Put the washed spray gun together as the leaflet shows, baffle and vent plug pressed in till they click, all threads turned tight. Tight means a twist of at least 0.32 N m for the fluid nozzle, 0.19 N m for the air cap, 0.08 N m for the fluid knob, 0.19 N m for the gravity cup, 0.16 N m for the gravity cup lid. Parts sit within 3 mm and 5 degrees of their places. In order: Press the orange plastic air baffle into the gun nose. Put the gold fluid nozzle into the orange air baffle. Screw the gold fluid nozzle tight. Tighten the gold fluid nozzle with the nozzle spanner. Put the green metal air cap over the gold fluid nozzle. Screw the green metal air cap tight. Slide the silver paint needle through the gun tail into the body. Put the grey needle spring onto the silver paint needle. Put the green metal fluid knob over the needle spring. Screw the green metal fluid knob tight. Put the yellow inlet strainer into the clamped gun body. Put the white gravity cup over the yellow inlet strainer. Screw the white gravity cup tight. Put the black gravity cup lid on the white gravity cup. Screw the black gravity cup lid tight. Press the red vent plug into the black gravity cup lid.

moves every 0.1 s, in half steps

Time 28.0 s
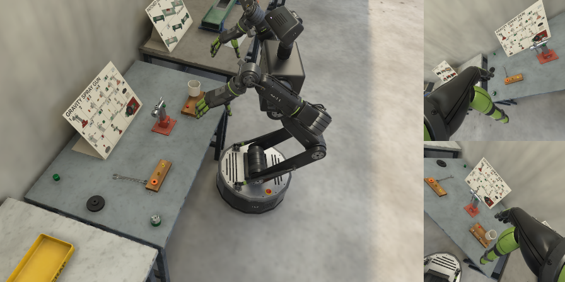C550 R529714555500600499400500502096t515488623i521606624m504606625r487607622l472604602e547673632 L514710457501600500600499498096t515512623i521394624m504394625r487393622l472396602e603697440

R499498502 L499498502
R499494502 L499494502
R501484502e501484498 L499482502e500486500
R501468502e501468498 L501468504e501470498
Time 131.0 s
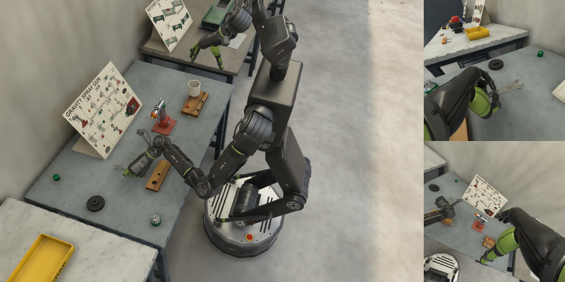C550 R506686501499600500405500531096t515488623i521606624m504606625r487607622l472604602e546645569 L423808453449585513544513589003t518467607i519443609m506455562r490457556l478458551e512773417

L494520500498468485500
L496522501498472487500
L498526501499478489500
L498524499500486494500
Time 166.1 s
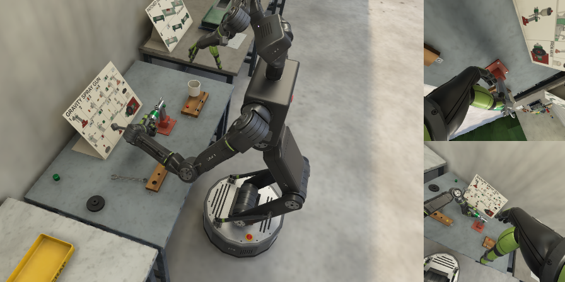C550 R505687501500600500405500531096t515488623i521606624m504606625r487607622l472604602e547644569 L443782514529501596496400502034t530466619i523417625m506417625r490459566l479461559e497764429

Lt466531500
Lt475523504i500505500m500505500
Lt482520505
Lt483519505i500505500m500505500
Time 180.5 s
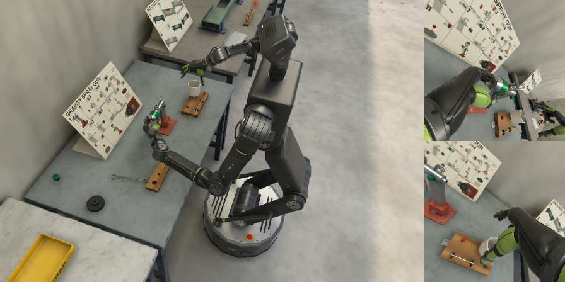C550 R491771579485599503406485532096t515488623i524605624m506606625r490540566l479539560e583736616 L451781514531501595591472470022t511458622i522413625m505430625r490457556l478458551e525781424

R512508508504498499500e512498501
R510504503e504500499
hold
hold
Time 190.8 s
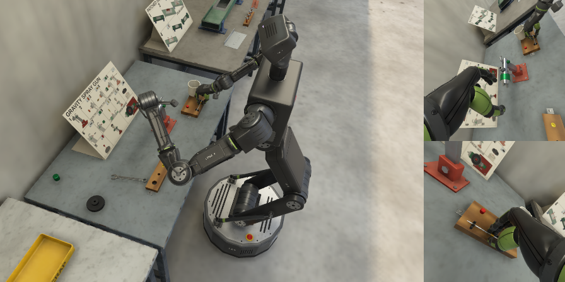C550 R501810578485599505406484531005t515532625i524552626m506553626r490540566l479539560e593747610 L448753493489599504511505401062t515492624i524415626m507414625r490460566l479461560e486745413

Rt501509498 L502498499
Ri499498499m500498498r500500497l501500497
Ri499496499m500496498r500500497
Rt500506498l501501498
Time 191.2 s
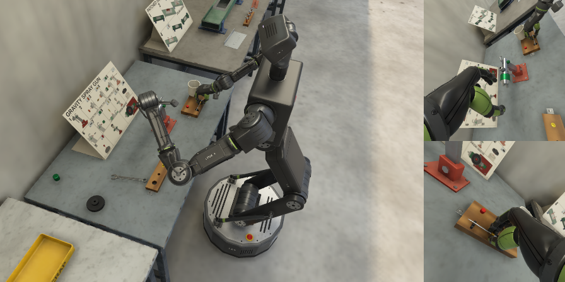C550 R501811578485599505406484531003t515536624i524553625m506554625r490540562l479539556e593747610 L448753493489599504511505401062t515492624i524415626m507414625r490460566l479461560e486745413

Rr500500497l500500498
R501496498l500500498
R501492498r500500497l500500498
R501486498
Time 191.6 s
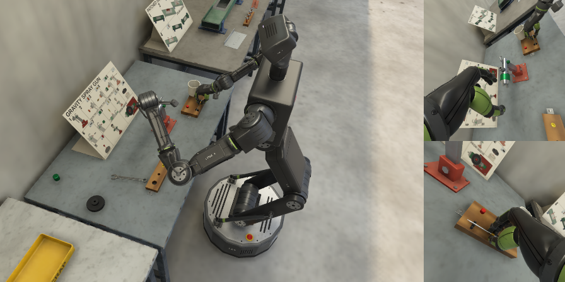C550 R501810578485599505406484531003t515536624i523553625m506554625r491540559l479540553e593747611 L448753493489599504511505401062t515492624i524415626m507414625r490460566l479461560e486745413

R500478500
R499470498501500502500r499501499l500501499
R489462495504500507500
R478456491504500514500
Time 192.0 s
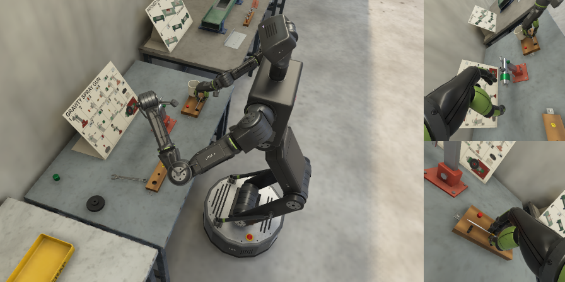C550 R500804578483598507407481531003t515536624i523553625m506554625r490541557l479541552e593746611 L448753493489599504510505401062t515492624i524415626m507414625r490460566l479461560e486745413

R463454483506500523500r500501499l500501499
R450454479509500528500
R444454478511500532500t500507498i499496498r500502499
R440454476511500534500
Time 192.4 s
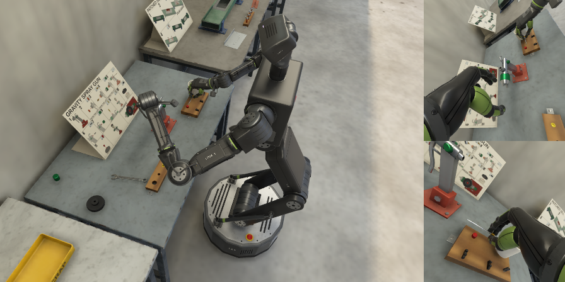C550 R489794574464592513412462529002t515536624i523553625m506554625r490542557l478541551e589752608 L448753493489599504511505401062t515492624i524415626m507414625r490460566l479461560e486745413

R440456476511500534500
R440454478513500535500e469536472
R440454476510500536500e467534470
R441456474511500534500e466536465
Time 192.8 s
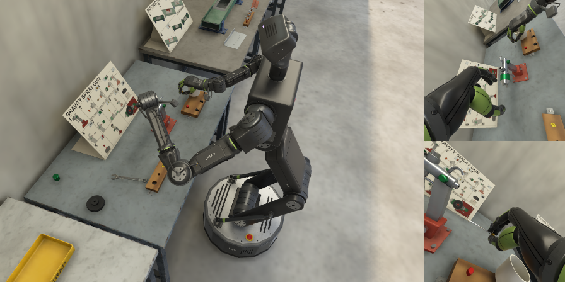C550 R474784570442579520425438525002t514536624i523552625m506554625r490543556l478542551e582760602 L448753493489599504510505401062t515492624i524415626m507414625r490460566l479461560e486745413

R448464472510500530500e466534465
R455470470507500525500
R467480470505500518500
R479486471
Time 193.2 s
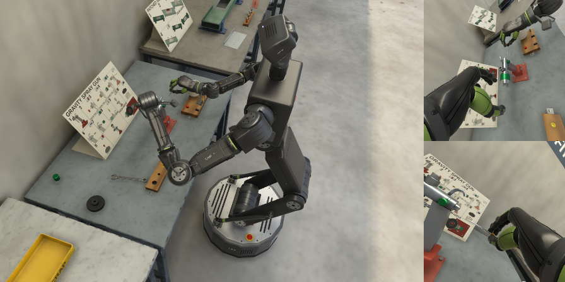C550 R464778565429567524437425521002t514536624i523552625m506554625r490543556l478542551e575767594 L448753493489599504510505401062t515492624i524415626m507414625r490460566l479461560e486745413

R490492478501500504500
R496496484
hold
hold
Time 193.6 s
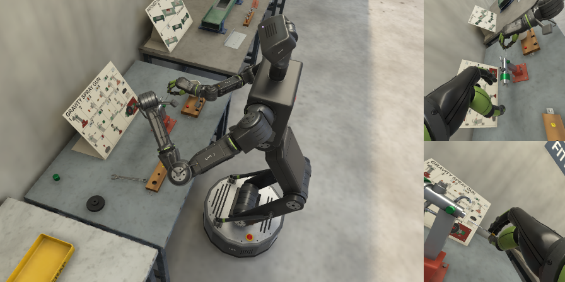C550 R462777561428564525439423521002t514536624i523552625m506554625r490543556l478542551e573769591 L448753493489599504510505401062t515492624i524415626m507414625r490460566l479461560e486745413

hold
hold
R499496498500502500500t501507498i500497499
R497496495502506501500
R495494494502508499500
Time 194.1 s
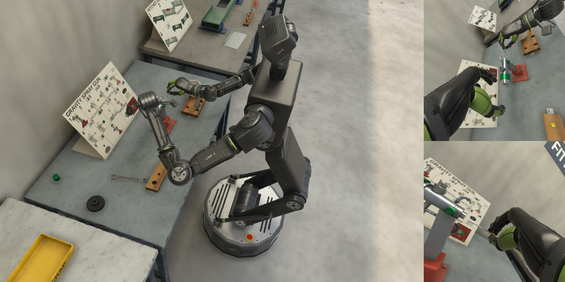C550 R461777560428564526439423521002t515536624i524552625m506554625r490543556l478542551e572769590 L448753493489599504511505401062t515492624i524415626m507414625r490460566l479461560e486745413

R495494494502508499500
hold
hold
hold
hold
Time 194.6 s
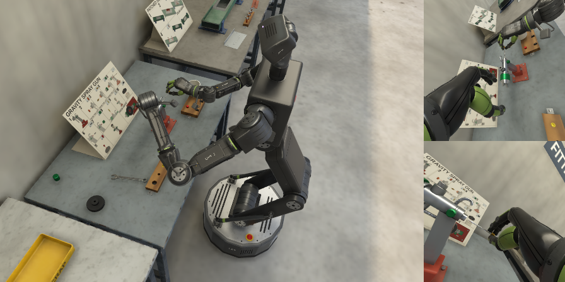C550 R460776560429564530440423523002t515536624i524552625m506554625r490543556l478542551e570770588 L448753493489599504510505401062t515492624i524415626m507414625r490460566l479461560e486745413

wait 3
R502498499
R503498497
R502498494
R500498492
R499498489
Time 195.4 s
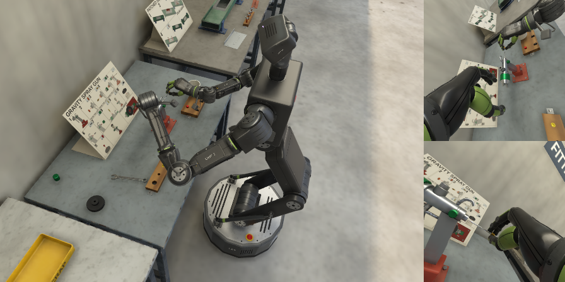C550 R460776559429564530440423523002t515536624i524552625m506554625r490543556l478542551e570771587 L448753493489599504510505401062t515492624i524415626m507414625r490460566l479461560e486745413

R499496489
R499496489
R499498489
R499498489
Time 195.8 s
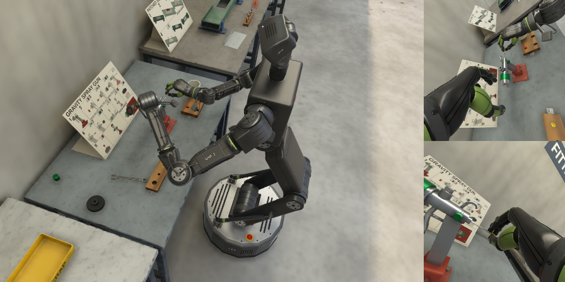C550 R460776556429564530440423523002t515536624i524552625m506554625r490543556l478542551e568772586 L448753493489599504511505401062t515492624i524415626m507414625r490460566l479461560e486745413

R498498491
R498498491
R499498489
R499498489e489498495
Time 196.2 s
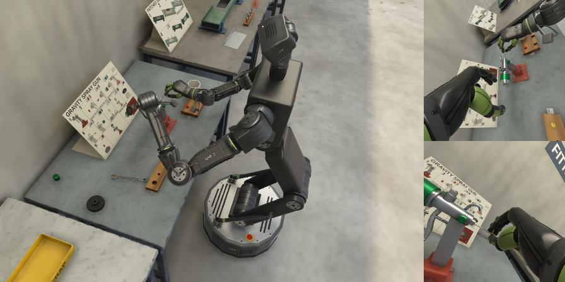C550 R459776554429564530440423523002t515536624i524552625m506554625r490543556l478542551e567773584 L448753493489599504510505401062t515492624i524415626m507414625r490460566l479461560e486745413

R499498489
R498498491
R498498491
R499496489
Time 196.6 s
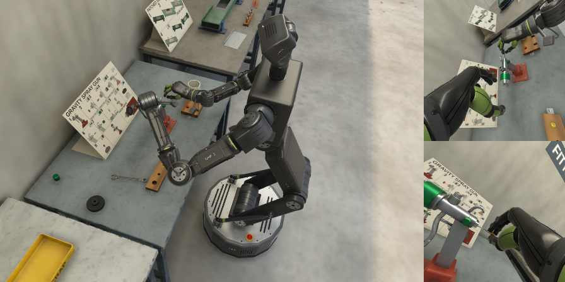C550 R458776552429564530440423523002t515536624i524552625m506554625r490543556l478542551e566773583 L448753493489599504510505401062t515492624i524415626m507414625r490460566l479461560e486745413

R499498489
R499498489
R499498489
R499498489
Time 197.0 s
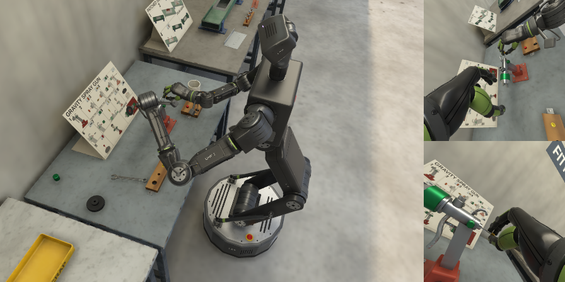C550 R457776550429564530440423523002t515536624i524552625m506554625r490543556l478542551e564773581 L448753493489599504511505401062t515492624i524415626m507414625r490460566l479461560e486745413

R499498489
R498496491
R500498492
R500498492
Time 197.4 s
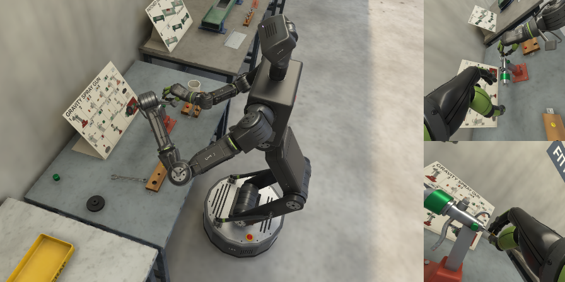C550 R457776547429564530440423523002t515536624i524552625m506554625r490543556l478542551e563774579 L448753493489599504511505401062t515492624i524415626m507414625r490460566l479461560e486745413

R499498489
R498498491
R500498494t502507498
R501498496
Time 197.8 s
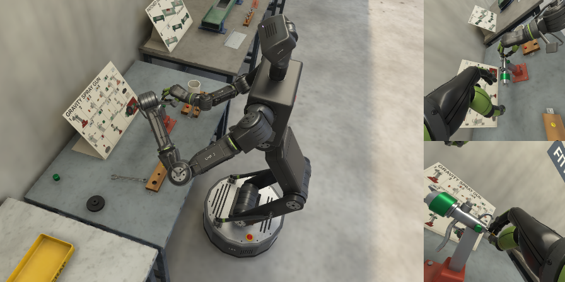C550 R456776545429564530440423523002t515536624i524552625m506554625r490543556l478542551e562775577 L448753493489599504511505401062t515492624i524415626m507414625r490460566l479461560e486745413

hold
hold
hold
Rt500504499i499499499m500498499
Rt499500500i500499500m500499500
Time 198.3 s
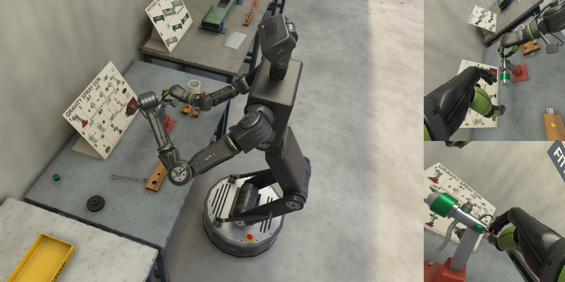C550 R456776545429564530440423523003t515536624i524553625m506554625r490543556l478542551e562775577 L448753493489599504510505401062t515492624i524415626m507414625r490460566l479461560e486745413

Rt500498500i500502500m500502500
Rt500497500i500503500m500503500
Ri500503500
hold
